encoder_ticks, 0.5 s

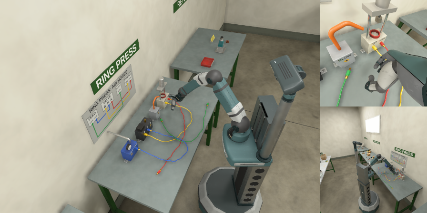R joints 43 36 106 13 54, 502 -363 107, 35 34 -87, 6 -94 -34, 15, tips 17 26 106, 17 68 108, 7 44 74. Torso joints 661. Base. Camera 453 1008 1473, 7 -71 -70, -100 -4 -7
2537,2455,3252,2196,2660,15,17,26,106,17,68,108,7,44,74,661,0,0,2048

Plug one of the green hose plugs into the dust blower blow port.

2510,2457,3269,2109,2320,15,17,26,106,17,68,108,7,44,74,661,0,0,2048
